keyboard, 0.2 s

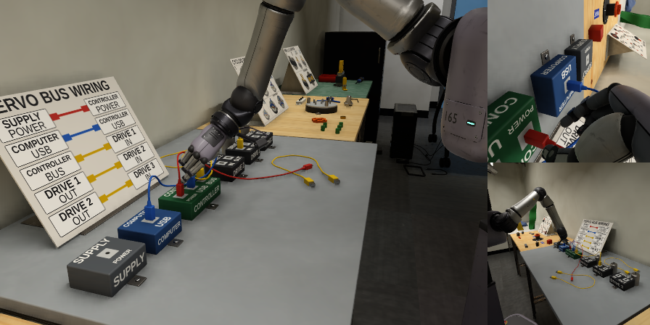R -117 298 822, -58 79 21, -31 3 -95, 15, tips 13 20 104, 13 59 105, 5 37 61, -8 34 55. Base. Camera 1209, 0 31 95, 100 0 0

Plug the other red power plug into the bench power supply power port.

> d18 r32 w9 k2 q5 l6 z3 thumb 0 -2 1 index 0 1 0
